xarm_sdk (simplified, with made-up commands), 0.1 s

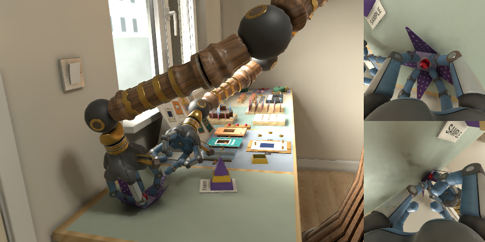R 668 294 46, 22 82 -53, 14 51 85, 16, tips 0 -1 179, 34 0 132, 0 34 132, -35 0 132. L 706 432 27, -12 -37 -92, -48 83 -27, 41, tips 0 30 178, 31 0 179, 0 -31 179, -31 1 179. Base. Camera 355 1177 444, 27 -93 -25, -96 -26 -7
right.set_servo_cartesian([668.3, 294.4, 45.6, 122.0, -0.2, 164.6])
right.set_gripper_position(68)
right.move_thumb(0.0, -1.0, 178.9)
right.move_index(34.2, 0.1, 132.2)
right.move_middle(0.2, 34.2, 132.0)
right.move_ring(-34.5, 0.1, 131.9)
left.set_servo_cartesian([706.5, 432.4, 27.0, -163.6, -15.8, -154.7])
left.set_gripper_position(177)
left.move_thumb(0.0, 29.6, 178.2)
left.move_index(30.6, 0.1, 178.9)
left.move_middle(-0.1, -30.7, 178.8)
left.move_ring(-31.0, 0.6, 178.5)
base.move(0.0, 0.0, 0.0)

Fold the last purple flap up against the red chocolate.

right.set_servo_cartesian([672.1, 307.0, 65.9, 121.7, -0.1, 164.6])
right.set_gripper_position(67)
right.move_thumb(0.0, -0.6, 178.6)
right.move_index(34.4, 0.3, 132.4)
right.move_middle(0.2, 34.7, 131.5)
right.move_ring(-34.6, 0.1, 131.8)
left.set_servo_cartesian([705.2, 431.7, 21.5, -163.5, -15.8, -154.8])
left.set_gripper_position(225)
left.move_thumb(0.0, 40.6, 182.2)
left.move_index(31.2, 0.1, 179.0)
left.move_middle(-0.1, -31.4, 178.9)
left.move_ring(-32.9, -0.2, 180.5)
base.move(0.0, -0.2, 0.0)
